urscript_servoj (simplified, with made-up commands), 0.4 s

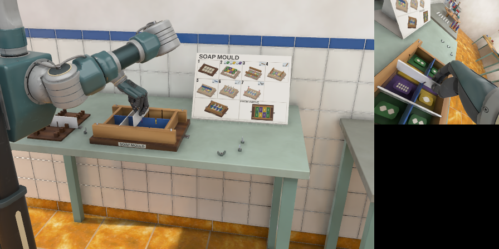R joints 106 23 -119 109 -98 99 -22, 490 -100 107, 3 -1 -100, 25 -97 2, 0, tips 15 39 124, 24 53 125, 6 53 125, -10 42 56, -22 42 51. Torso joints 704. Base. Camera -636 -881 669, 81 41 -42, 45 -89 -1
servoj([1.8554, 0.4027, -2.0702, 1.8959, -1.7173, 1.7340, -0.3796])
rq_move(255)
set_thumb([0.015, 0.039, 0.124])
set_index([0.024, 0.053, 0.125])
set_middle([0.006, 0.053, 0.125])
set_ring([-0.010, 0.042, 0.056])
set_little([-0.022, 0.042, 0.051])
set_torso([0.704])
set_base([0.000, 0.000, 0.0000])

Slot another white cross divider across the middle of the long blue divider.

servoj([1.8427, 0.3990, -2.0762, 1.8909, -1.7279, 1.7268, -0.3743])
set_thumb([0.016, 0.049, 0.120])
set_index([0.022, 0.048, 0.123])
set_middle([0.005, 0.049, 0.123])
set_little([-0.021, 0.041, 0.051])
set_base([0.000, 0.000, -0.0002])
